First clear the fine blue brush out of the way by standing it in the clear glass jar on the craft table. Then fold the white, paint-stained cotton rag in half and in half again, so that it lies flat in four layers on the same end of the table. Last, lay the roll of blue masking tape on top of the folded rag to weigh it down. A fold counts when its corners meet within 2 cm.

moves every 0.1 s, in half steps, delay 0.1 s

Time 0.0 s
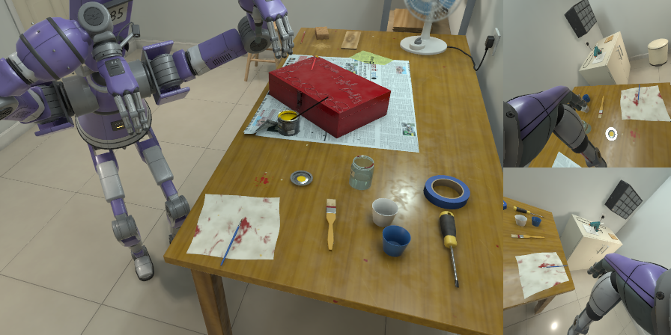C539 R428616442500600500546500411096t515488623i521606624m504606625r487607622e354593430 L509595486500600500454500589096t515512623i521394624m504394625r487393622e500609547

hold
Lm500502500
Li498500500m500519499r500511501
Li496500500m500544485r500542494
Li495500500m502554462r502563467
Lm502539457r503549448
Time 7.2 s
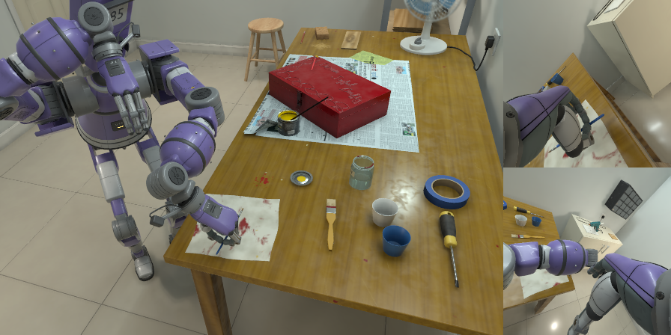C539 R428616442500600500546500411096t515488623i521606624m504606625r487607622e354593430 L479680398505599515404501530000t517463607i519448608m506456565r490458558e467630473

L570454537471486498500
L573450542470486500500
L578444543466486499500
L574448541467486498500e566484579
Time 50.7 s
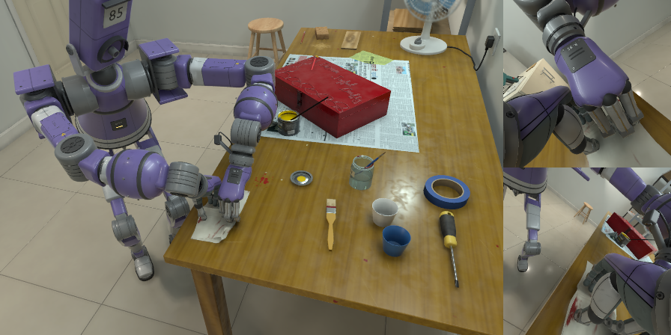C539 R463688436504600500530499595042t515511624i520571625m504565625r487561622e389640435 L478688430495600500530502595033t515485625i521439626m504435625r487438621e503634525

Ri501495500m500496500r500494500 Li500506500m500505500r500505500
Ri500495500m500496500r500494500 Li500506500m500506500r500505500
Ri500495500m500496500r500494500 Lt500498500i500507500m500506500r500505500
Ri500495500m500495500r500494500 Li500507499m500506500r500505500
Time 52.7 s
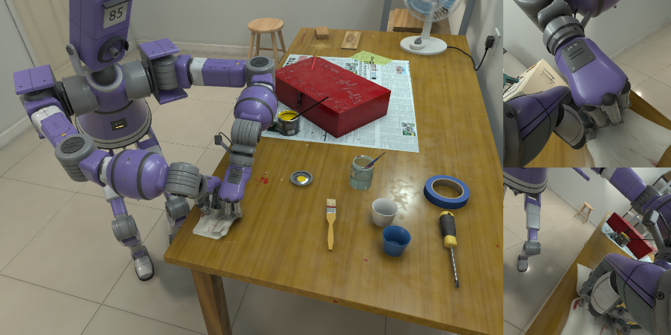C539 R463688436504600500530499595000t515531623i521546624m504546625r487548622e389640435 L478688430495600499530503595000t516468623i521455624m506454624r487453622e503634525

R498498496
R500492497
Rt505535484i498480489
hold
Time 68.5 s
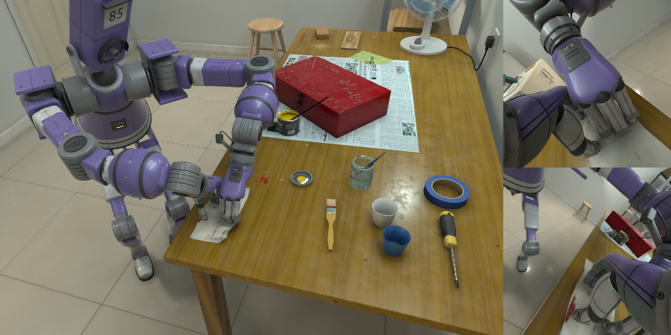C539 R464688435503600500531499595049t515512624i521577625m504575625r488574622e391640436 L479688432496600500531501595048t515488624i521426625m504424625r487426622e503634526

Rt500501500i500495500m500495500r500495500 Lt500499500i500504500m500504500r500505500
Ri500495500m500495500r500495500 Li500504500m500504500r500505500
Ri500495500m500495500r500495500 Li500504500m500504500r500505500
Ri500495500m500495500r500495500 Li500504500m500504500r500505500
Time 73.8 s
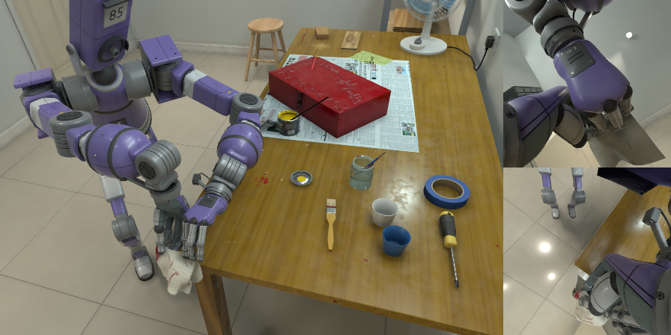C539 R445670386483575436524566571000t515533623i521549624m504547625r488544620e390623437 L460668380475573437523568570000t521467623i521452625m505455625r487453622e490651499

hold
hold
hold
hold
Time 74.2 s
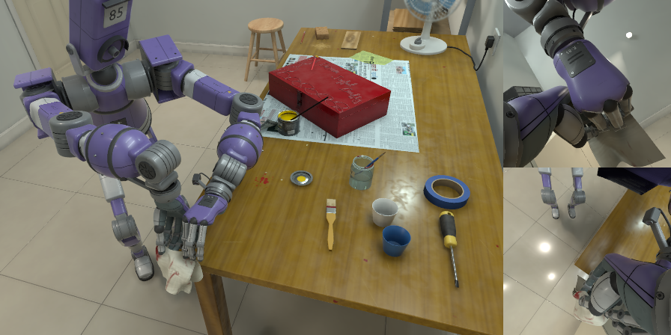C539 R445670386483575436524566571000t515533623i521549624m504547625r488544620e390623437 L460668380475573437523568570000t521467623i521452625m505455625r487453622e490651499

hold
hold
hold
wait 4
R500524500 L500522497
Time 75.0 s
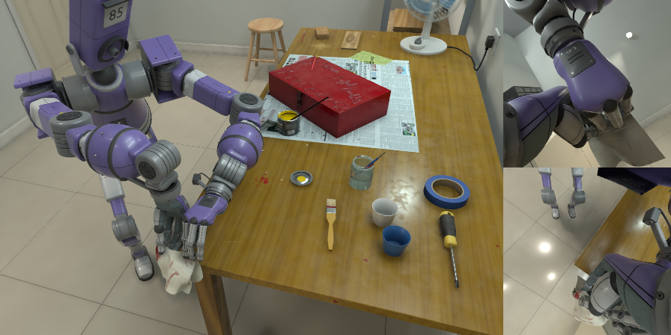C539 R445670386483575436524566571000t515533623i521549624m504547625r488544620e390623437 L460668380475574437523568570000t521467623i521452625m505455625r487453622e490651499

R500548500 L500546497
R502562507 L502562507
R506558519 L506558519
R511546538 L513546540e514528538
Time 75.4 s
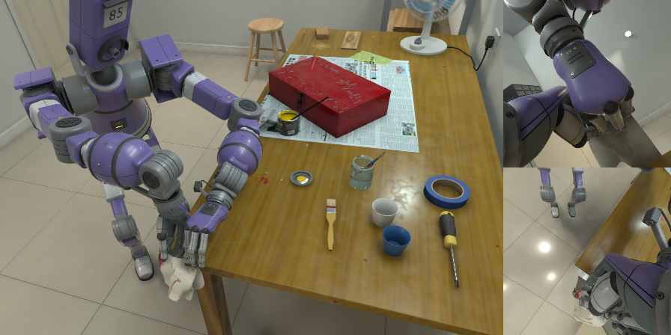C539 R445679387483575436524566571000t515533623i521549624m504547625r488544620e388628434 L460677381475574437523568570000t521467623i521452625m505455625r487453622e489659501

R518532553503500500500 L516532552
R519518562506500499500 L520520560504500501500
R519510564510500497500 L519512564508500499500
R519506564514500495500 L519506564512500497500
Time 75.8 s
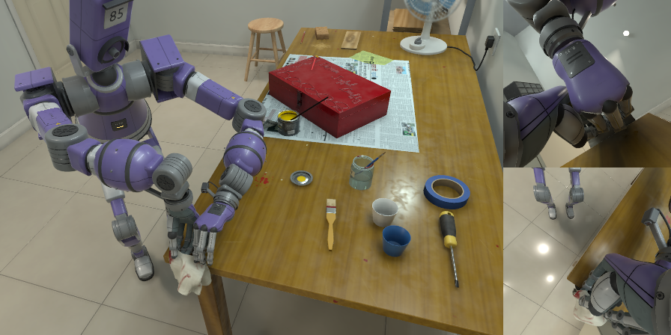C539 R449685398483577438524564573000t515533623i521549624m504547625r488544620e386630432 L463684391475575438523566571000t521467623i521452625m505455625r487453622e495659512

R519502564516500495500 L519502564516500495500
R519500564518500493500t504533484 L522500564519500494500e529438544
R519500564520500493500 L521500566520500493500
R519500564523500492500 L519502564523500492500
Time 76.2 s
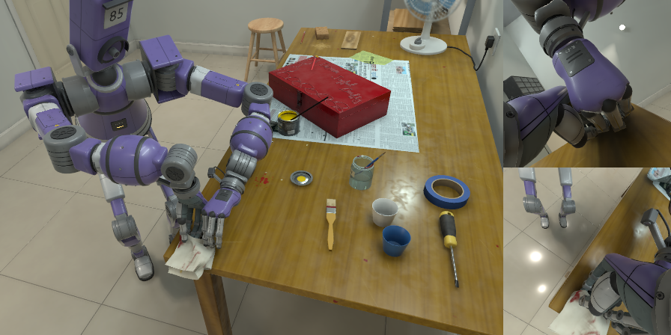C539 R453686411487584447526555579000t515533623i521549624m504547625r488544620e386631432 L468684405479582446525558578000t521467623i521452625m505455625r487453622e501648522

R520502563528500493500 L519504562529500492500
R518500553529500492500e502508501 L518502553529500492500
R513500542526500492500 L515502544526500492500
R506500525516500495500 L508502526518500496500
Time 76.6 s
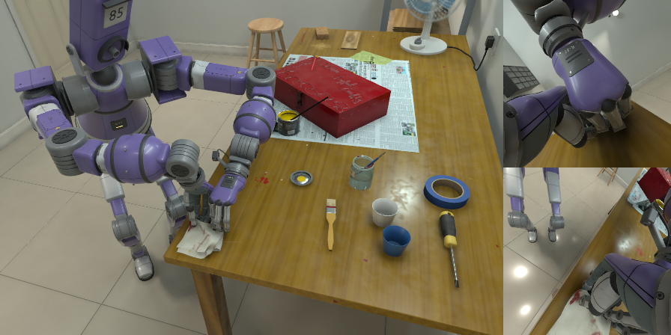C539 R457686424491593463529537588000t515534623i521549625m504547625r488544620e386633432 L471685417484591462528541587000t521467623i521452625m505455625r487453622e503641528

hold
R500502500 L502502501
hold
Lt499467485i497522488r500499500
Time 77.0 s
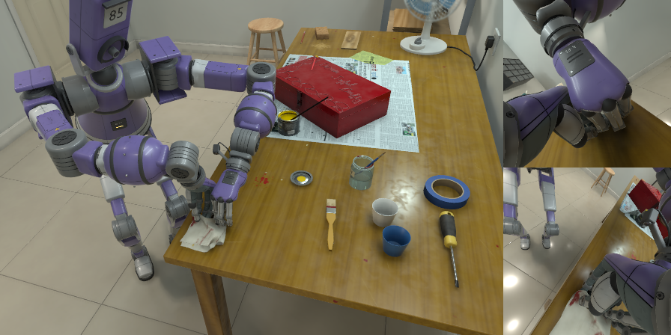C539 R458686427493595468529532590000t515534623i521549625m504547625r488544620e386633432 L472685420485593467528536589000t521467623i521452625m505455625r487453622e503641529

R500502500 L502502501t498475491i498512494m500501497r500494500
L502500504t495495499i500493500m499486501r499485501
L503498510t493508501i499482501m499480502r500481501
L503496512t492511501i497480500m499484500r500483500
L505492514t497512501i497483499m500487500r501492499
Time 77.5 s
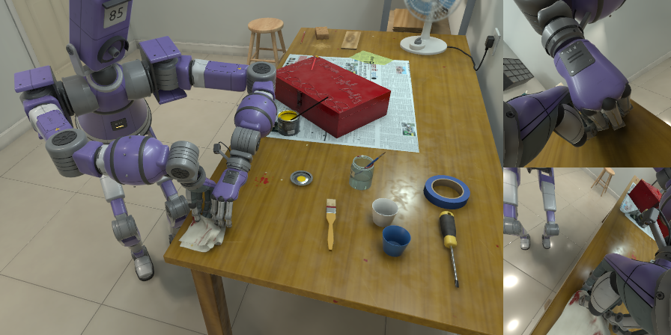C539 R458686427493595468529533590000t515534623i521549625m504547625r488544620e386634432 L473685421485593467528536589015t516469624i523440626m504439626r487436623e503641530

L505492514t499505501i498493500m500493500r501496499
L508486513t500501500i499499500
L510480510500502500500
L519466502501506508500
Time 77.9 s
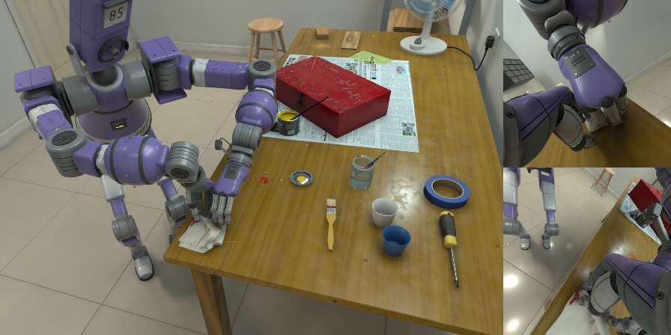C539 R458686427493595468529533590000t515534623i521549625m504547625r488544620e386634432 L474683424485593467528536589032t515477624i521429625m504430625r488430622e504640533

L524456491505510516500
L518462463505512524500
R500500500 L505474436505514526500
L493492422506514525500
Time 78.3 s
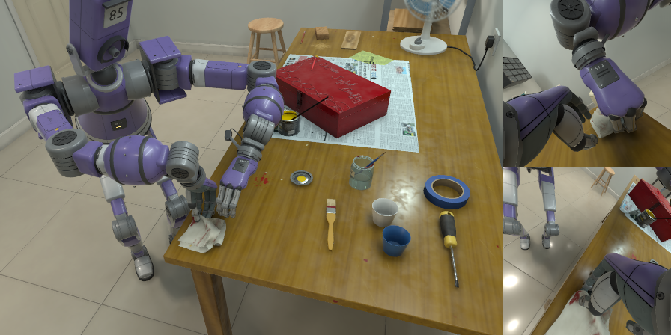C539 R458686427493594468529533590000t515534623i521549625m504547625r488544620e386634432 L477675420471591471530537588032t515476624i521430625m504430625r488430622e502642525

L488502423504512521500e471518406
L482516434502508514500e470516423
L482522451500504507500e476514445
L488518473500500503500
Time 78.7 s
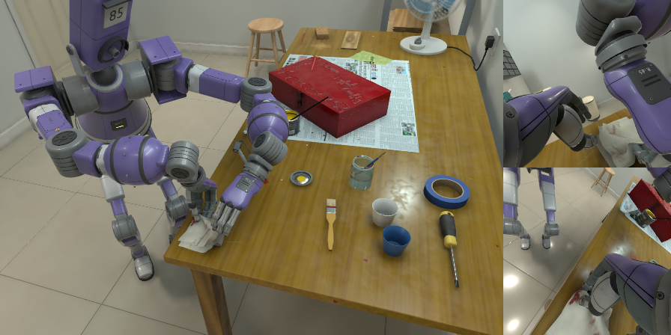C539 R458686427493595468529533590000t515534623i521549625m504547625r488544620e386634432 L474676406457587477532538586032t515476624i521430625m504430625r488430622e496646508

hold
hold
hold
L500514493507500500500
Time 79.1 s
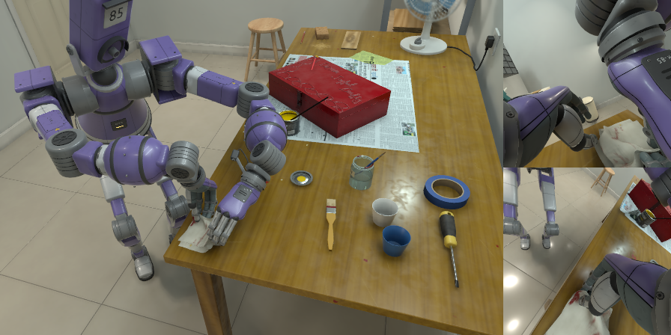C539 R458686427493595468529533590000t515534623i521549625m504547625r488544620e386634432 L473678403457587477532539586032t515476624i521430625m504430625r488430622e496646507

L500526487516500502500
L492534487518500503500
L492534491513500502500
L490530497507500500500
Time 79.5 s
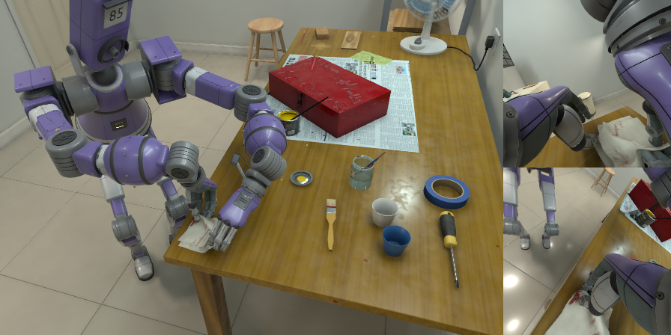C539 R458686427493595468529533590000t515534623i521549625m504547625r488544620e386634432 L472683402455588485532531590032t515476624i521430625m504430625r488430622e493647501

L490524500
hold
L499508502
hold
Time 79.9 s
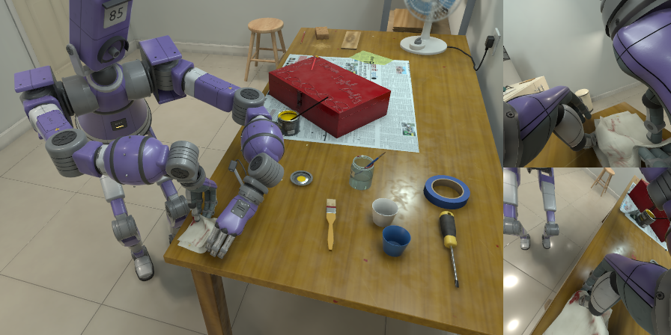C539 R458686427493595468529533590000t515534623i521549625m504547625r488544620e386634432 L471686402455588487532529590030t516474624i521430625m504430625r488430622e492648501

Lt499503501
L498506499
L500506493
L501506486t499504501
L500508480
L497508478t497503500
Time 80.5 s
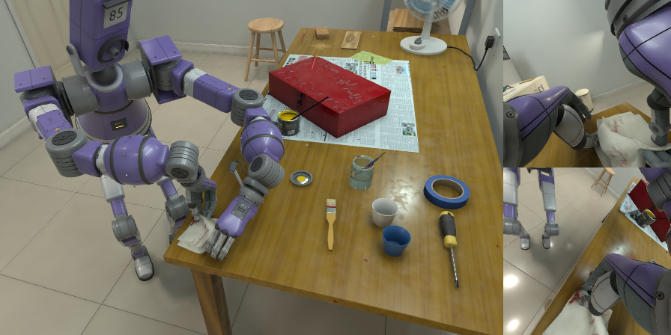C539 R458686427493594468529533590000t515534623i521549625m504547625r488544620e386634432 L471686399455588488532529590032t518476625i521430625m504430625r488430622e491648498

L496508479t496502500
L496508482t495502500
L497508488
Lt494501500
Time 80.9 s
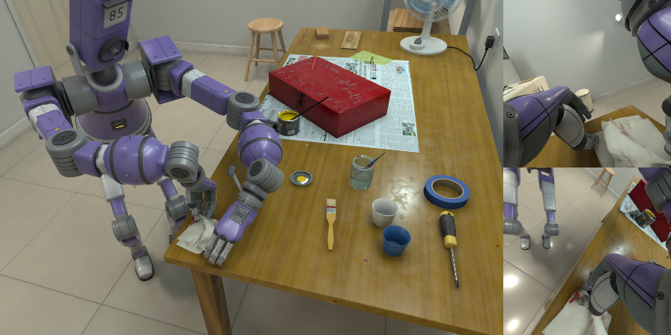C539 R458686427493594468529533590000t515534623i521549625m504547625r488544620e386634432 L470686396455588488532529590033t517477625i521430625m504430625r488430622e488648494

hold
Lt494501500
L500508500t494501500
Lt493501500
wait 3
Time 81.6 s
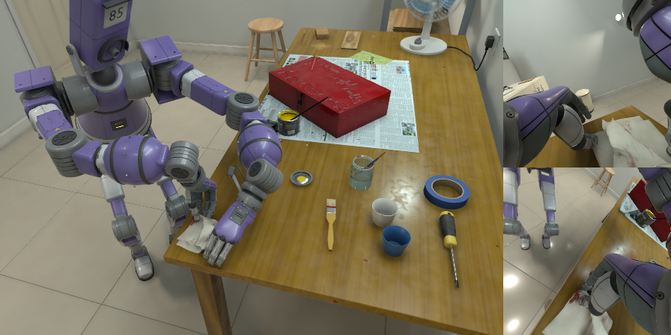C539 R458686427493595468529533590000t515534623i521549625m504547625r488544620e386634432 L470686396455588488531529590031t515476624i521430625m504430625r488430622e488648494

L508494499500500500500
L517480500502500501500
L520470510509498502500
L516470525518496503500t503500500
L511478536525492506500t504499500e516468515
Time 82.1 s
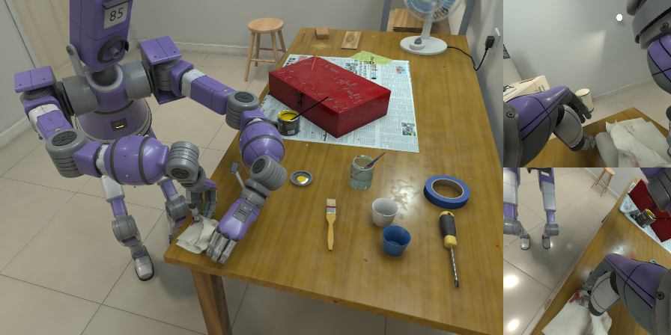C539 R458686427493595468529533590000t515534623i521549625m504547625r488544620e386634432 L473682397454589491530525592033t510478625i521430625m504430625r488430622e489644495

L508488539528492509500t504499500e515472516
L506492539528492509500e513476512
L507494538528494506500
L505496524519496504500
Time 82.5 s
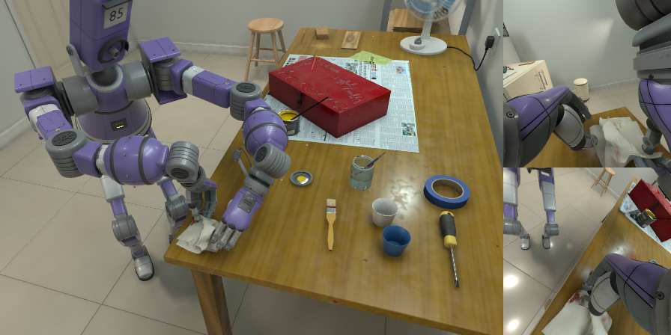C539 R458686427493595468529533590000t515534623i521549625m504547625r488544620e386634432 L474679406450586506524508597032t515477625i521430625m504430625r488430622e492639498

L503500510
hold
hold
Lt501492500i500492500m500493500r500492500
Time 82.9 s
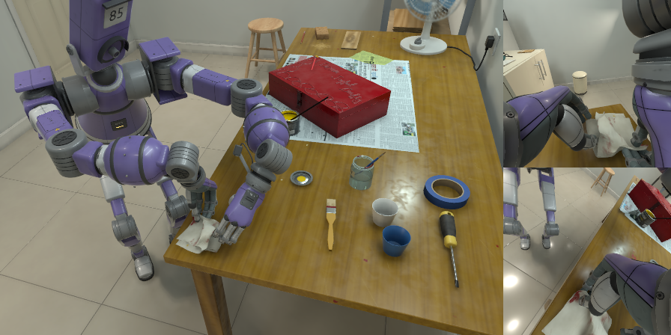C539 R458686427493595468529533590000t515534623i521549625m504547625r488544620e386634432 L475679408448585510523502597032t515477625i521430625m504430625r488430622e492639498

Lt502481499i500484501r500485502
Lt502482499i500484501r500484501
Li501484500m500498500r500484500
Li501484498r499484499
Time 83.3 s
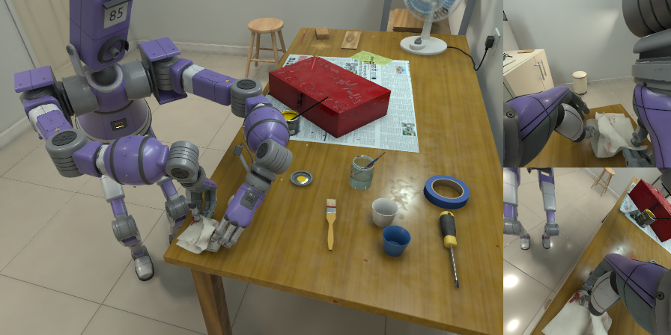C539 R458686427493595468529533590000t515534623i521549625m504547625r488544620e386634432 L475679408448585510523502597027t517458624i521411626m504423625r488411623e492639498

Li501484497r499484498
Li501484496r498484497
Li501485495r499484495
Li501485494r499485494
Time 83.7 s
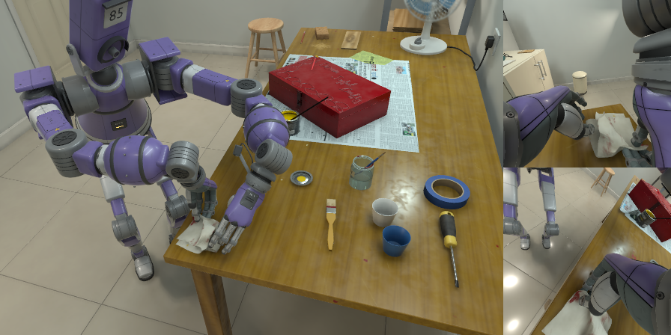C539 R458686427493595468529533590000t515534623i521549625m504547625r488544620e386634432 L475679408448585510523502597036t517457624i522389622m504422625r486390620e492639498

Li501485493r499485493
Li501488493r499487493
Li501493495r499491495
L500502500i501494496r499494497
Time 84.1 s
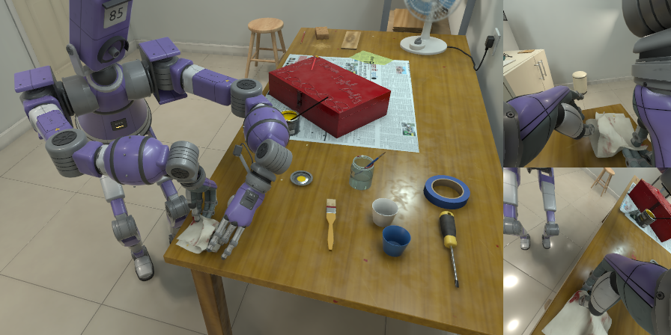C539 R458686427493595468529533590000t515534623i521549625m504547625r488544620e386634432 L475679408448585510523502597044t517457624i524375614m504422625r485372611e492639498

L496514499i501494496r499496498
L491526498i501494496r500496498
L484530501i500496497
L482528501i500498498
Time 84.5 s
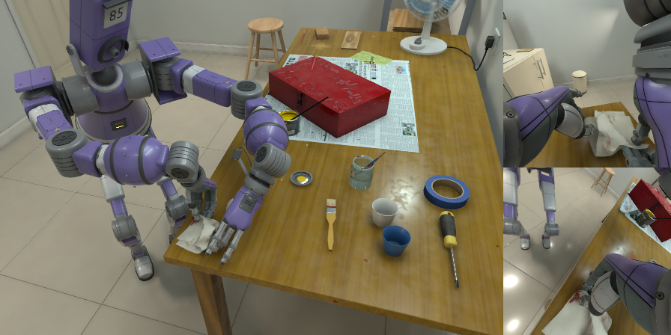C539 R458686427493595468529533590000t515534623i521549625m504547625r488544620e386634432 L473683408448585510523502597047t517457624i525369610m504422625r484367608e492641498

L482524504i500498498
L485518504i500498498
L490512503i500496497
hold
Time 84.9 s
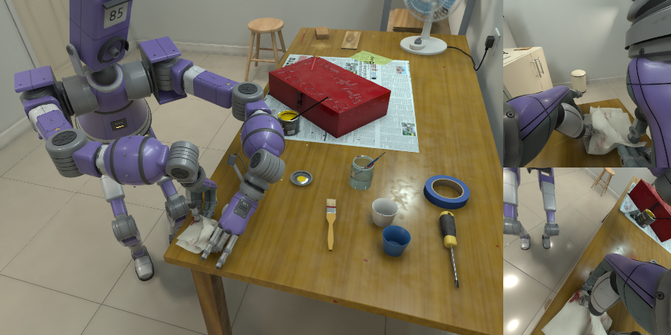C539 R458686427493595468529533590000t515534623i521549625m504547625r488544620e386634432 L470687408448585510523503597046t517457624i524369610m504423625r484366608e492643499

Lm500499500
Li500499499m500498501
Lt499504501m500497501
Lt499514500
Lt499519502m499496502
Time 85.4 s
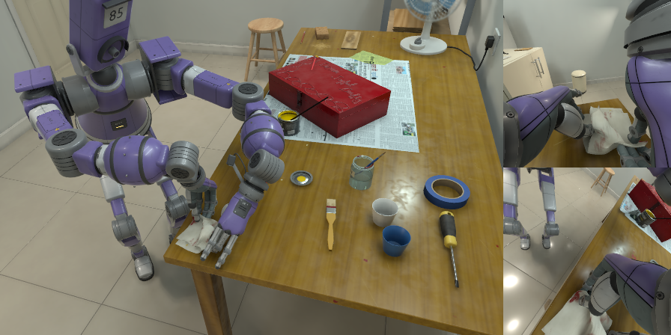C539 R458686427493595468529533590000t515534623i521549625m504547625r488544620e386634432 L470687408448585510523503597049t516459624i524368609m504423625r484366608e492643500

Lt495538501
Lt495533500
Lt495527498
Lt497517497m499495501
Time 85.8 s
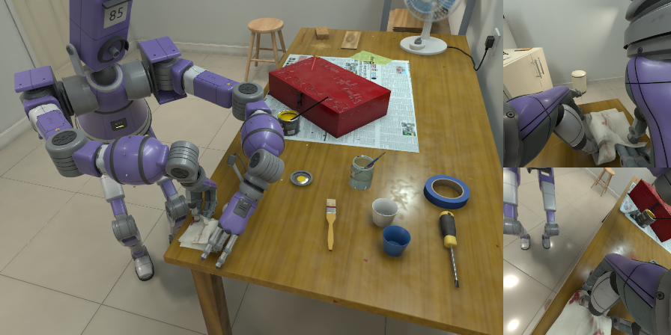C539 R458686427493595468529533590000t515534623i521549625m504547625r488544620e386634432 L470687409448585509523503597086t511497626i524368609m504423626r484366608e492643500

hold
hold
Lm500494501
hold
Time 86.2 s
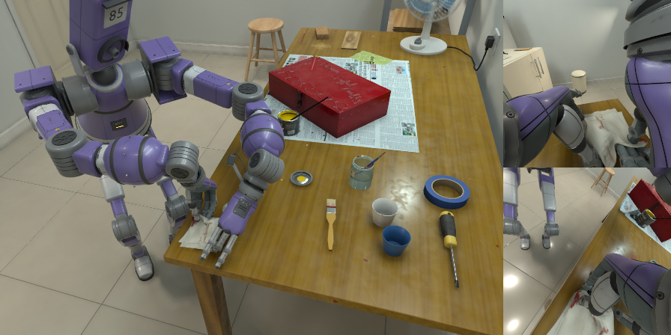C539 R458686427493595468529533590000t515534623i521549625m504547625r488544620e386634432 L470687409448585510523503597096t509509623i524368609m504422625r484366608e492643500

hold
R500498500t504530487i498485492m501491494r500501500 Lm500496500
R500496500t502515495i499499498m500504498r499511501 Lm499497500
R500492500t500496501i499515501m500517500r498521502 Lm499498500
R502492501t499489502i499519501m500520500r499521501 Lm499500501
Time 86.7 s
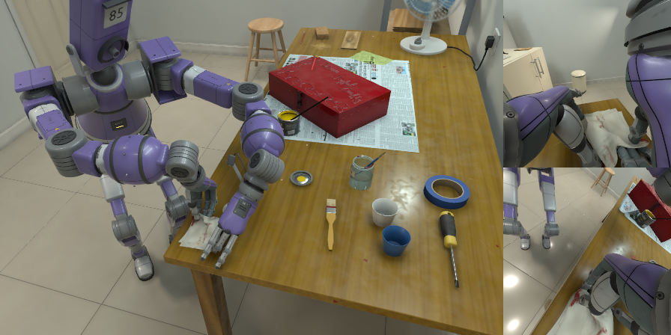C539 R458685427493595468529533590003t516537622i521554625m504555625r487555621e386633432 L470687409448585510523503597096t509509623i524368609m504421625r484366608e492643500

R504494508t499484502i500519500m501516500r501515500 L500504500
R505496516t500491501i500509500m500508500r501508500 Lm499501502
R506496522t500497500i500502500m500502500r501503500 Lm499502501
R506494525 L502504501m499502501
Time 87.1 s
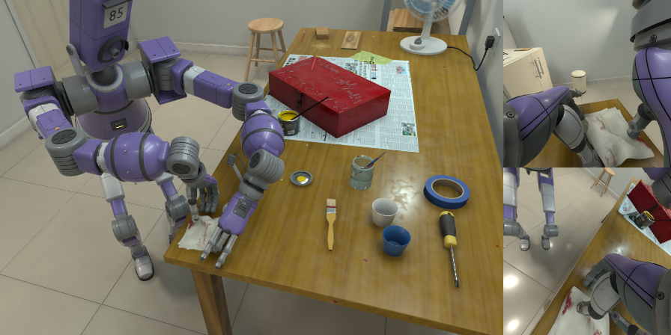C539 R458684429493594468529533590033t515523624i521571625m504570625r487570622e387633433 L470686408448585509523503597096t509509623i524368609m504422626r484366608e492643500

R505492526t500501500 L511494498
R502488524500502500500i500499500 L523482492m500502500
R492470517503512500500 L534470488m500501499
R481454508507524498500e468474479 L540462487m501499499
